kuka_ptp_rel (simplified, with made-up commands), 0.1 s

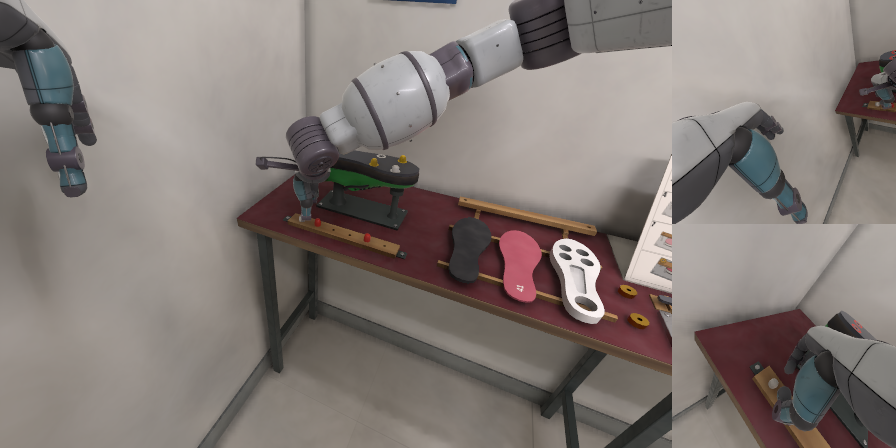R joints 90 30 -114 94 40 -74 114, 718 -112 40, -1 -1 -100, 87 -50 0, 13, tips 24 34 133, 26 82 135, 8 54 92. L joints 34 31 -3 136 32 -115 26, 537 269 336, 0 0 -100, -100 0 0, 119, tips 21 13 152, 30 -130 154, 6 -130 154. Torso joints 554. Base. Camera 86 195 497, 69 -43 -58, -50 -86 4

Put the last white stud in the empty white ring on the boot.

R: PTP_REL {A1 -0.22, A2 -0.20, A3 0.01, A4 -0.28, A5 -0.14, A6 0.08, A7 0.08}
R: GRIP(13.0)
